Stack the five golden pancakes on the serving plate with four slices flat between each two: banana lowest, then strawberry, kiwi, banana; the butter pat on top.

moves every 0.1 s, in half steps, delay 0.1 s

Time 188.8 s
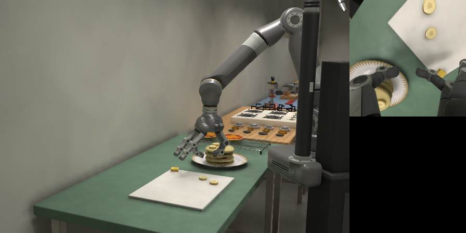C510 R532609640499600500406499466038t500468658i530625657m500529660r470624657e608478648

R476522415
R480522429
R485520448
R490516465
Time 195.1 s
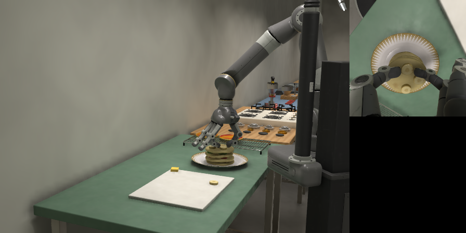C510 R552605676497600499407496464035t500470658i530623659m500528661r470620661e624473645

Ri500503497r500505496
hold
R500494500t500499500r500504496
R499484498r500501499
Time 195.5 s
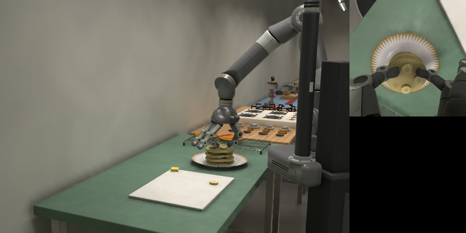C510 R552605676497600499407496464038t500469658i530624657m500529661r470624657e624473644

R497476482
R489476455500502500500
R483486432
R478504415
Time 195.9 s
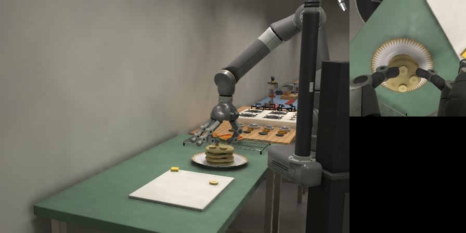C510 R549600665497600499406496465038t500468658i530625657m500529661r470625657e625472637

R476516407499500498500
R474522403
R474522403500502500500
R475522405
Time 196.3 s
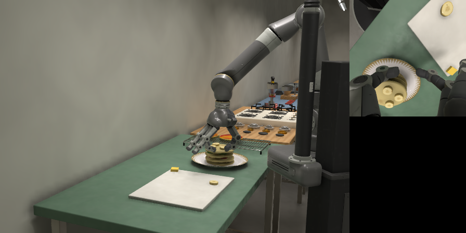C510 R545604646498600500406498466038t500468658i530625657m500529661r470625657e622472637

R475522405
R475522405
R476522407498502501500e455514523
R476522409
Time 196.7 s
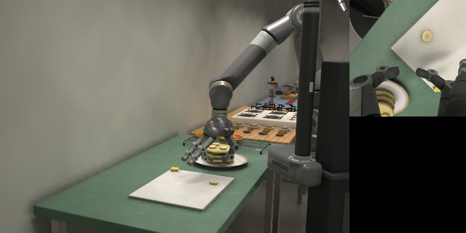C510 R539610622498600500406498467038t500468658i530625657m500529661r470625657e613475641

R479522419
R482522430500500500500
R487520446
R491516463
